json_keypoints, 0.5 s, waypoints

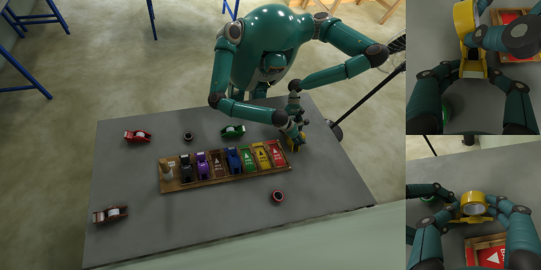R 514 34 88, 8 71 -70, 99 -12 0, 43, tips 0 -30 145, 12 29 146, -12 32 147. L 454 39 39, 68 -7 -73, -11 -99 0, 38, tips 0 28 145, 12 -28 146, -12 -28 146. Base. Camera 872 -544 879, -49 12 -87, 18 98 3
{"right": {"points": [504.2, -50.8, 172.7, 482.6, 37.8, 88.5, 545.5, 30.4, 88.4], "thumb": [0.0, -30.2, 145.1], "index": [11.5, 28.8, 146.0], "middle": [-11.5, 31.8, 146.6]}, "left": {"points": [372.9, 48.2, 127.0, 450.8, 10.4, 39.0, 457.1, 68.4, 38.9], "thumb": [0.0, 27.5, 144.8], "index": [11.5, -27.9, 146.2], "middle": [-11.5, -27.8, 146.1]}, "base": [0.0, 0.0, 0.000]}

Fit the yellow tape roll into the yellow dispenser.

{"right": {"points": [502.6, -75.3, 139.0, 490.1, 28.6, 75.5, 538.1, 23.0, 75.4], "thumb": [0.0, -11.5, 139.9], "index": [11.5, 16.8, 143.0], "middle": [-11.5, 14.8, 142.6]}, "left": {"points": [373.1, 48.8, 125.5, 451.6, 18.5, 37.2, 456.1, 61.9, 37.1], "thumb": [0.0, 3.0, 136.0], "index": [11.5, -8.0, 140.4], "middle": [-11.5, -9.0, 140.4]}}
